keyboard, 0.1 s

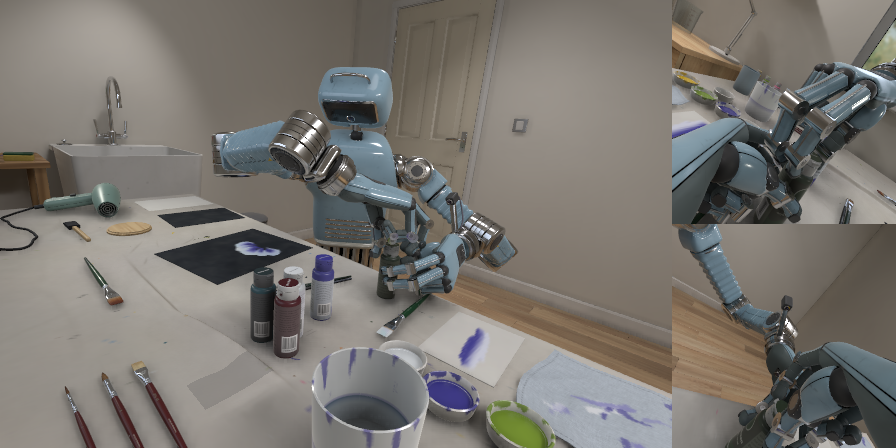R 112 197 569, 7 100 3, 95 -8 31, 44, tips 16 59 127, 26 120 127, 7 120 127, -9 63 72, -21 60 63. L 116 242 574, -92 34 19, 20 0 98, 27, tips 16 -69 126, 26 -112 127, 7 -113 127, -10 -64 57, -22 -63 51. Camera 293, 2 27 96, 100 -7 0

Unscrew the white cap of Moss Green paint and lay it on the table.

R> s1 e9 x1 L> x15
